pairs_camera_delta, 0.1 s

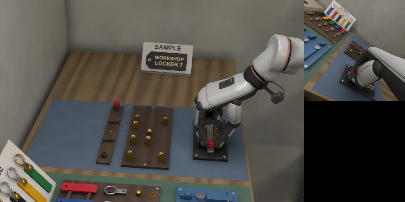R 154 103 1309, -8 85 52, -99 -12 5, 1, tips 23 50 175, 23 82 177, 9 64 89, -15 61 79, -31 60 72. Base. Camera 799, 3 -86 -51

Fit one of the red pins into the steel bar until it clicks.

position x=+0 y=+6 z=+4 rotation rx=+0.0 ry=+0.0 rz=-0.1 grip=-1 thumb thumb_x=+2 thumb_y=+37 thumb_z=-16 index index_x=+7 index_y=-37 index_z=-17 middle middle_x=+0 middle_y=+0 middle_z=+0 ring ring_x=+0 ring_y=+0 ring_z=+0 little little_x=+1 little_y=+0 little_z=+0 | base forward=+0 left=+0 turn_left=+0.0
